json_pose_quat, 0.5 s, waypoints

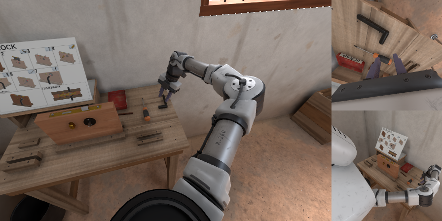R 846 -49 115, -2 32 -95, -67 -70 -22, 36. Base. Camera 250 -7 642, 68 -6 -73, -9 -100 0
{"arm": {"position": [0.846, -0.049, 0.115], "rotation": [0.146, -0.921, 0.355, 0.069], "gripper": 0.036}, "base": [0.000, 0.000, 0.000]}

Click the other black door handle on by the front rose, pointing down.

{"arm": {"position": [0.879, -0.063, 0.069], "rotation": [0.129, -0.734, 0.653, 0.136]}}
